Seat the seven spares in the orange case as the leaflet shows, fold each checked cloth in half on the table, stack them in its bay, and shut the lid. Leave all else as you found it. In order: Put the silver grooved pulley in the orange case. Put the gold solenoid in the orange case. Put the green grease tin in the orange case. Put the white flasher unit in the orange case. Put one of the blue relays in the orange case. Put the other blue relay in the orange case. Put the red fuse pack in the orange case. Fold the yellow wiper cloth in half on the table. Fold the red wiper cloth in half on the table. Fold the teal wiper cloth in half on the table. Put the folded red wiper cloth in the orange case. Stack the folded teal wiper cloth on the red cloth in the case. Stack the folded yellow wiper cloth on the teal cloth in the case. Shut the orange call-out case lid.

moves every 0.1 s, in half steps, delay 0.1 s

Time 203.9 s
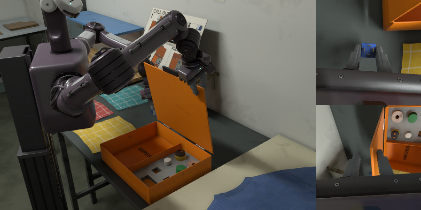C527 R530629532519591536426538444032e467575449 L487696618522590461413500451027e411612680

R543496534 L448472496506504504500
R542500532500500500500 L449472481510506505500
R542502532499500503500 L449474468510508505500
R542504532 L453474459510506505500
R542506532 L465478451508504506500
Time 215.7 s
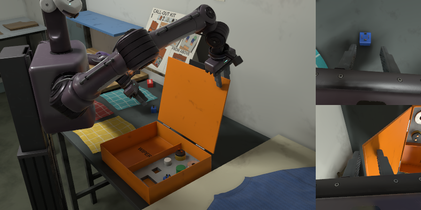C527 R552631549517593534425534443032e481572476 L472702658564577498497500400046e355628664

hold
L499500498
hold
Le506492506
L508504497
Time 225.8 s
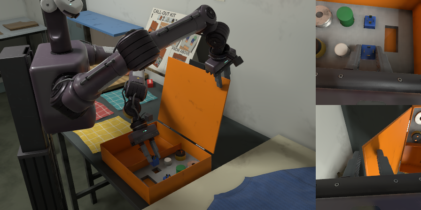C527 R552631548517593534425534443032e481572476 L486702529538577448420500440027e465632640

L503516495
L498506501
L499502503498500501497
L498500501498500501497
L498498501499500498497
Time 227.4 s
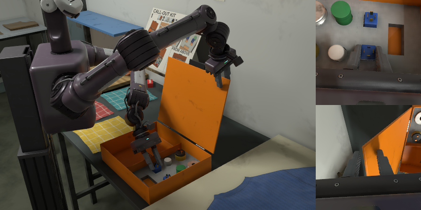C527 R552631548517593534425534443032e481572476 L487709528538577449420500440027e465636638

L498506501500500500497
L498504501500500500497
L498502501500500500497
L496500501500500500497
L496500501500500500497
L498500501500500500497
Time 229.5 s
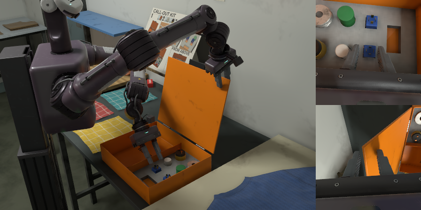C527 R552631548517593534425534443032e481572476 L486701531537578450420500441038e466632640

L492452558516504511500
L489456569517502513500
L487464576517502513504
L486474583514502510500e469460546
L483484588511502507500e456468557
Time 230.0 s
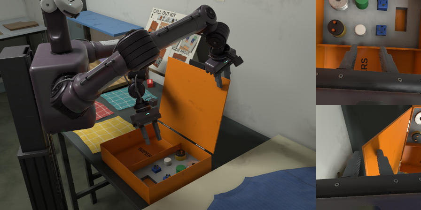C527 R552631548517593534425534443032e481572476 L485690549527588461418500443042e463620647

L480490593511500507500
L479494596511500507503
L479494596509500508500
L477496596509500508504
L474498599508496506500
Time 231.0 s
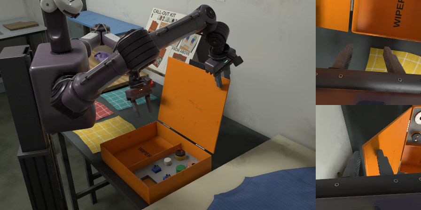C527 R552631548517593534425534443032e481572476 L472688603520595475423500436059e419614679

L465510604501480502500
L467512604499472498505
L467514602499470496500
L465516602498468494505e382506470
Re499496504 L463516603496466495500e392508460
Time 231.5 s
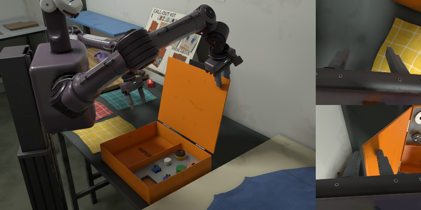C527 R552631549517593534425534443032e481572476 L464692632526594480440500420074e384616679

L464516601496468495503e408508457
L462516601498470494500
L458516601498472494503
L455514599499474492500e442500458
L455512599499474490500e448504458
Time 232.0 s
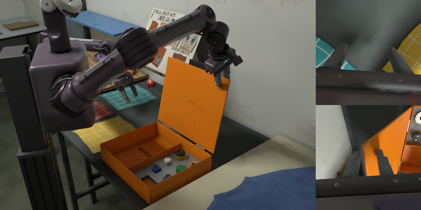C527 R552631549517593534425534443032e481571476 L453696660536592486465500406080e358617667

L455512597499474490500e459504467
L456514597499474492505e473502475
L461512597500476494500e487502485
L467512596498476494500e497508497
L475512595499478496500
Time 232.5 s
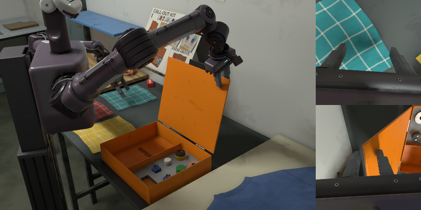C527 R552631549517593534425534443032e481571476 L442700688546589494488500401085e347617659

L483510594501482497500
L491508592502484499500
L496510588500484500500e536506532
L508508582500486500500e543508534
L522506573503490501500e551502538
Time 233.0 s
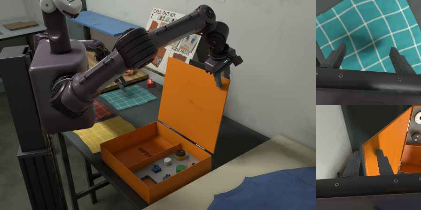C527 R552631549517593533425534443032e481571476 L440703714548588501505499400085e353618664

L539504561503494501500e559502544
L554500554e567504543
L563500549e575498540
L563500542
L549500532
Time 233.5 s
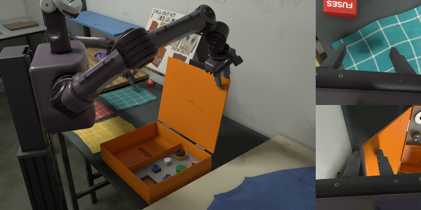C527 R552631549517593533425534443032e481571476 L454705730547588503508499400085e370619674

L533498523
L516498509
L504498501
hold
hold
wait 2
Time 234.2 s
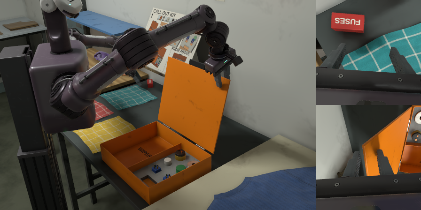C527 R552631549517593534425534443032e481571476 L460705734547588504508500400085e379618678

L501498496
L500498494
hold
hold
hold
L506498506
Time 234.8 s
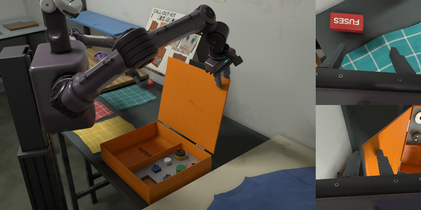C527 R552631549517593534425534443032e481571476 L460705734547588504508500400085e379618678

L514498516
L522500527
L526500533
L526502533
L525504530
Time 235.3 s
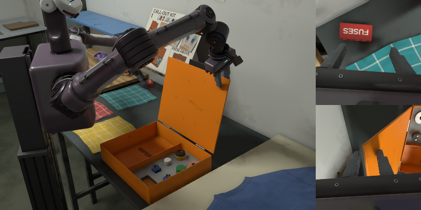C527 R552631549517593534425534443032e481571476 L466706740547588503508500400085e388617680

L522506522
L518506517
L516508511500498500500
L515510506
L512512504
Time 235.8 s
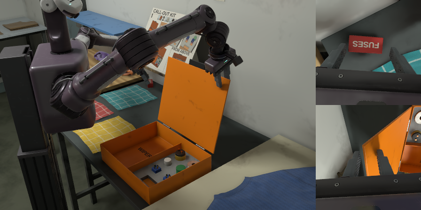C527 R552631549517593534425534443032e481571476 L471708746547588503509499400085e400619681

L512512504
L509510501
L506504500
L502500499
hold
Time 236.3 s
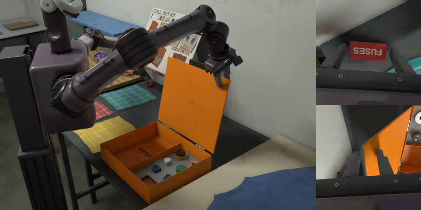C527 R552631549517593534425534443032e481571476 L474711747547588503509499400085e405620681

hold
L497498497503500501497
hold
hold
L499496496
L499496496500500500497
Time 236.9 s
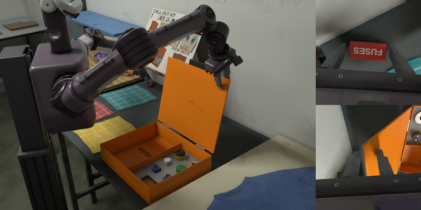C527 R552631549517593534425534443032e481571476 L474712747546588504509500400082e405620681

hold
L499498496502500499497
hold
L497498499500500500497
hold
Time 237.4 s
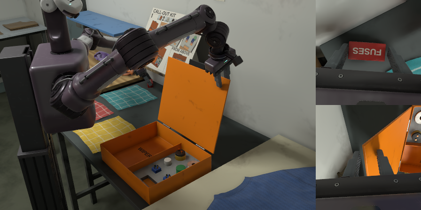C527 R552631549517593534425534443032e481571476 L474712747547588505509501400076e404620681

L499498496500500500497
hold
L499496496500500500497
hold
hold
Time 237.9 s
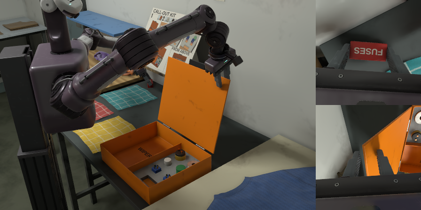C527 R552631549517593534425534443032e481571476 L474712747546588505509501400070e404620681

L496492495
L493484492
L487478487
L484474482
L473476475
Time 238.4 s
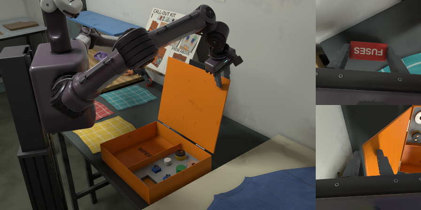C527 R552631549517593534425534443032e481571476 L472709745546588505509501400070e401619681

L467480465
L460482456
L454484450497502499500
L444486447497504499500
L440488448500506500500e427514476
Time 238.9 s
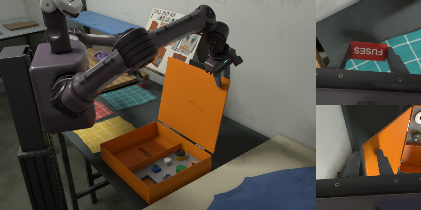C527 R552631549517593534425534443032e481571476 L461704735547588504508500400070e383617679

L434490446500508500500e427512470
L433492444499510498500e430506467
L434490442500512500500e435500463
L439488436498514501500e441500461
L452486427499522503500e453496465
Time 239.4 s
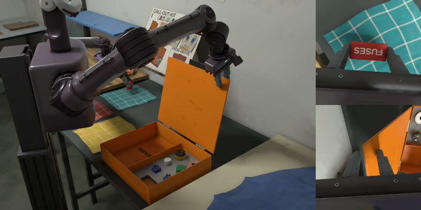C527 R552631549517593534425534443032e481571476 L444702720547588500499501400070e362619670

L469484420501530504500e465494476
L482482413501536504500e474488479
L487480410499536504500e480490484
L493478410499536504500
L495482415499534503500
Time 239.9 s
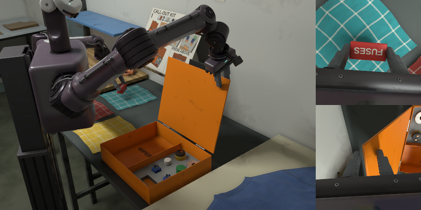C527 R552631549517593534425534443032e481571476 L436697698542590488470501405070e351617662

L497488446499522503500
L497494480500508500500
hold
hold
hold
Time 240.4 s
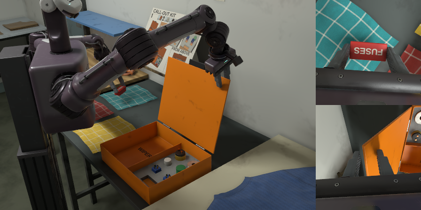C527 R552631549517593534425534443032e481571476 L436695689539590482458500409070e348615660

hold
L508492460501512502500
L516486421502526506500e506502504
L528482406504528505500
L538482407503526503500
L542484406504526505500
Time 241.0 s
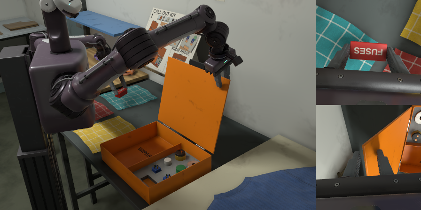C527 R552631549517593534425534443032e481571476 L439693675534591478445501417070e349615661

L547482406504526505500e544504538
L549482406503526503500e553512544
L549482406503526503500
L546482404503526503500
L546482404504526505500
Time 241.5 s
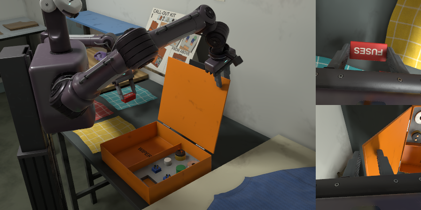C527 R552631549517593534425534443032e481571476 L452689650524594474426501433070e362616670

L545484407504524505500
L541486408503524503500
L534488406501526502500
L528490406500526500500
L522492408499524498500
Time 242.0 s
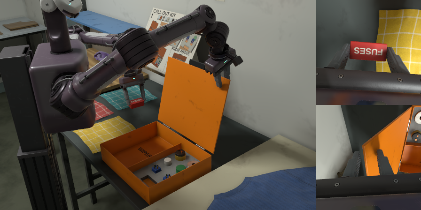C527 R552631549517593534425534443032e481571476 L463685624514595473412499452070e390615680

L518494410497524499500e601496500
Re503502503 L518496410497526499500e607490492
L518496410497526499500
L515496413500526500500
L515496413500526500500
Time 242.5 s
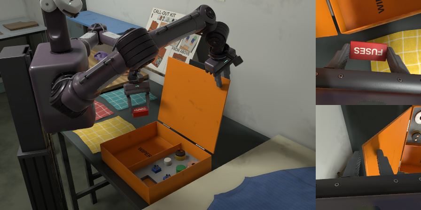C527 R552631548517593534425534443032e481571476 L469684599508595469403500475070e419614679

L514498415497528499500
L513498418496532499500
L511498420496534499500
L510500423496536501500e577492447
L508500423496536501500e572492444
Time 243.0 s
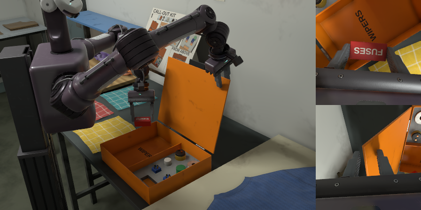C527 R552631548517593534425534443032e481571476 L472684576498594466400499503070e445614667

L509500425496536499500
L509500425496536499500
L509500425496536501500
L509502427496536501500
L511504431496534499500
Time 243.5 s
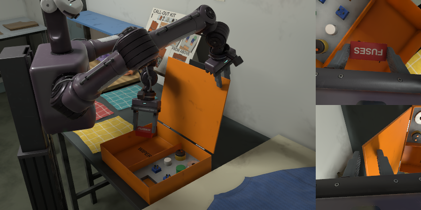C527 R552631548517593534425534443032e481571476 L475684556485593466407499537070e462613649

L516508434496530499500
L520514439494528502500
L521518442495524504500
L524522446495522504500
L527522447494522502500
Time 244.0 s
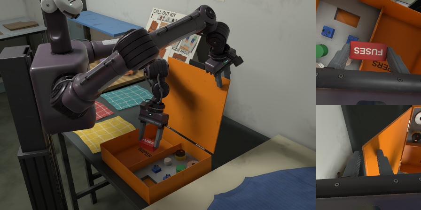C527 R552631548517593534425534443032e481571476 L480688537474591468422499562070e472613628

L527524449496520501500
L525524449496520501500
L525522449494520502500
L521516461496516501500
L513510475498510501500
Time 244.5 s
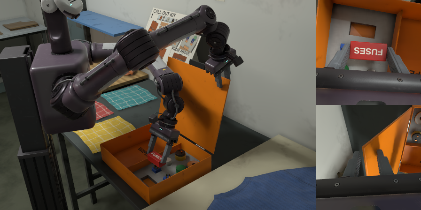C527 R552631548517593534425534443032e481571476 L487695522465589471436500577070e476614607

L504504488498506501500
hold
hold
hold
hold
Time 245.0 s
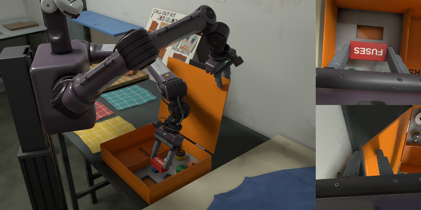C527 R552631548517593534425534443032e481571476 L489696519463588472440500580070e476614600

hold
L497500503
L496500506
hold
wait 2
L491504497
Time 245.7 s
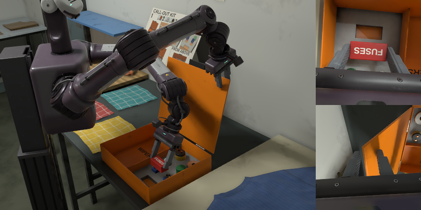C527 R552631548517593534425534443032e481571476 L489696519463588472440500580070e476614601

L482510491
L474518485
L471522482
L471522482
L473522482
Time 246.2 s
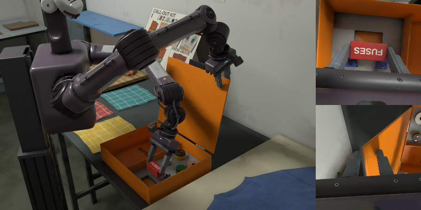C527 R552631548517593534425534443032e481571476 L484700516463588472440500580070e476617599

L475520483
L477518487
L485514494
L494508500499500498500
hold
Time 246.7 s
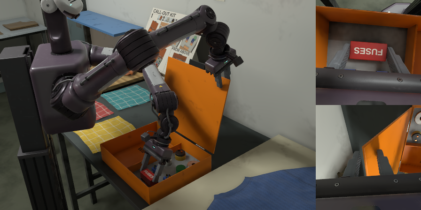C527 R552631548517593534425534443032e481571476 L479706512463588472440500580070e475621597

hold
hold
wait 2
L501500502
L501502502
L498504501
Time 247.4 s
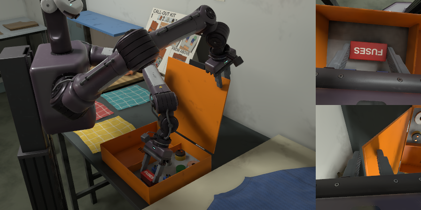C527 R552631548517593534425534443032e481571476 L479707512463589472440501580070e475621597

L496506501
L496508501
L496508501
L499508503
L499508503
